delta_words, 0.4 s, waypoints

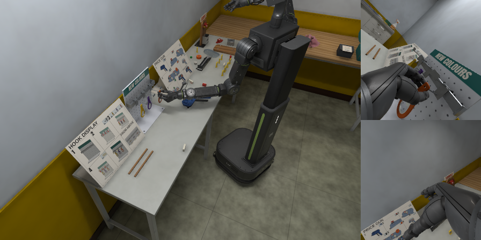R 328 601 1697, -79 54 -29, -30 7 95, 81, tips 13 -10 103, 18 89 104, 3 90 105, -11 90 102, -24 88 86. L -135 969 1240, -91 -4 42, 42 5 91, 14, tips 13 -26 104, 20 -52 106, 5 -53 105, -8 -36 47, -19 -35 43. Base. Camera 1154, 0 70 71, 100 0 0

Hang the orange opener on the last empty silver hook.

R right 0 L left 14 down 1 away 7 tipaway 0 close 14t500489497i499505499m500506497r500500500l500500500 B500500500
